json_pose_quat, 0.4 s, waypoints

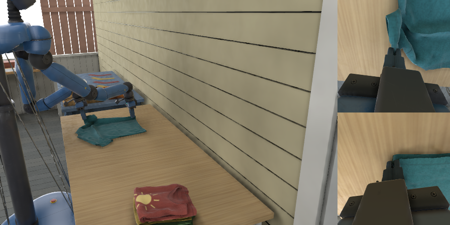R 678 -21 33, 16 8 -98, -16 -98 -11, 4. L 359 77 67, 17 0 -99, -38 -92 -6, 4. Base. Camera -267 -1845 753, 54 78 -33, 82 -58 -3
{"right": {"position": [0.678, -0.021, 0.033], "rotation": [0.048, -0.992, 0.085, -0.074], "gripper": 0.004}, "left": {"position": [0.359, 0.077, 0.067], "rotation": [0.015, -0.977, 0.197, -0.082], "gripper": 0.004}, "base": [0.000, 0.000, 0.000]}

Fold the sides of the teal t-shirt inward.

{"right": {"position": [0.675, -0.032, 0.038], "rotation": [0.092, -0.990, 0.084, -0.070]}, "left": {"position": [0.353, 0.040, 0.087], "rotation": [0.016, -0.982, 0.155, -0.107], "gripper": 0.002}}
